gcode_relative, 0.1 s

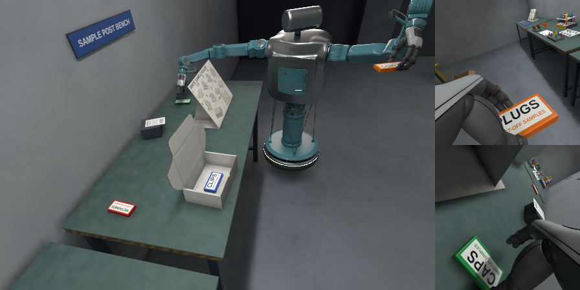R 529 -661 867, 10 -24 -97, 91 41 -1, 95, tips 15 -8 124, 21 101 126, 4 104 125. L 542 507 1193, 19 -32 -93, -87 -50 0, 50, tips 15 -10 124, 21 -75 125, 4 -75 125. Base. Camera 1712 417 1604, -65 -45 -61, -50 86 -10

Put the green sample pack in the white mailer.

T1 G91 G1 X-0.2 Y-0.6 Z-9.8 A0.0 B0.0 C0.0 S71.8
T1 M100 (index) -0.2 -1.0 0.2
T1 M100 (middle) 0.0 -1.9 0.0
T2 G91 G1 X0.0 Y0.0 Z0.0 A0.0 B0.0 C0.0 S34.8
